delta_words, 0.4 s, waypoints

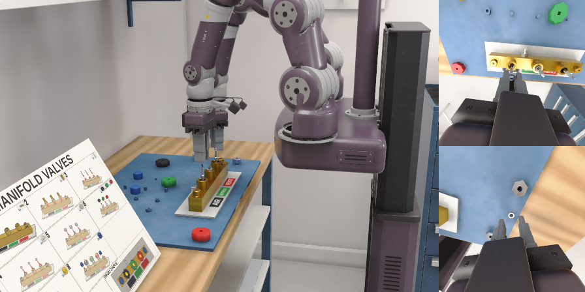R -17 531 1705, 0 100 0, -32 0 95, 30. L -53 445 1337, 0 100 0, 34 0 94, 15. Base. Camera 590, -1 30 95, 100 2 0

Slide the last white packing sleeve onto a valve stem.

R near 1 L down 1 near 1 tipaway 0 close 4 B500500500
